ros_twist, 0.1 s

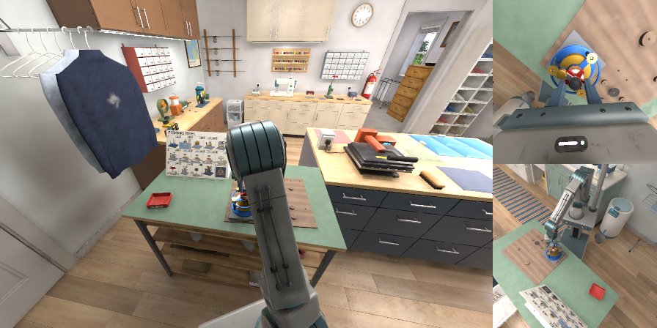R 570 -49 1001, 0 0 -100, 42 -91 0, 36. Base. Camera 22 124 1540, 78 -26 -57, -31 -95 0

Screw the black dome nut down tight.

twist: {linear: {x: 0.000, y: -0.006, z: 0.000}, angular: {x: -0.03, y: -0.03, z: 2.13}}
gripper: {position: 0.034}
cmd_vel: {linear: {x: 0.000, y: 0.000}, angular: {z: 0.00}}
